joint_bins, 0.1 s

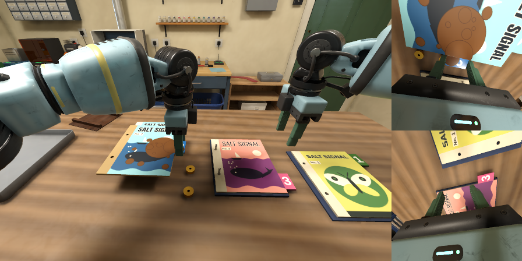R joints 152 48 -106 89 -73 94 -41, 564 -305 99, 1 0 -100, -99 16 -1, 60. L joints 142 2 -97 62 -73 92 140, 589 -13 70, 1 0 -100, 99 -16 0, 49. Torso joints 272. Base. Head -7 34. Camera 242 -10 351, 82 -11 -56, -13 -99 0

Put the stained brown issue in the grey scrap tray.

128 128 128 128 128 128 128 140 128 128 128 129 128 128 128 92 128 130 141 128 128 128
